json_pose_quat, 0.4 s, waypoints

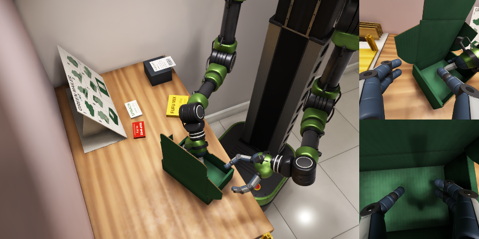R 569 -48 38, 42 -6 -91, -1 -100 6, 60, tips 0 -39 145, 12 38 146, -12 38 147. L 552 147 162, 72 -54 -43, -58 -81 5, 72, tips 0 45 145, 12 -44 147, -12 -44 147. Base. Camera 1060 364 1158, -46 -41 -79, -66 75 -1
{"right": {"position": [0.569, -0.048, 0.038], "rotation": [0.032, 0.976, 0.001, 0.215], "gripper": 0.060, "thumb": [0.000, -0.039, 0.145], "index": [0.012, 0.038, 0.146], "middle": [-0.012, 0.038, 0.147]}, "left": {"position": [0.552, 0.147, 0.162], "rotation": [0.183, 0.808, -0.245, 0.504], "gripper": 0.072, "thumb": [0.000, 0.045, 0.145], "index": [0.012, -0.044, 0.147], "middle": [-0.012, -0.044, 0.147]}, "base": [0.000, 0.000, 0.000]}

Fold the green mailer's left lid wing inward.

{"right": {"position": [0.571, -0.048, 0.007], "rotation": [0.032, 0.976, 0.001, 0.216], "thumb": [0.000, -0.040, 0.146], "middle": [-0.012, 0.039, 0.147]}, "left": {"position": [0.599, 0.166, 0.167], "rotation": [0.222, 0.746, -0.302, 0.550]}}
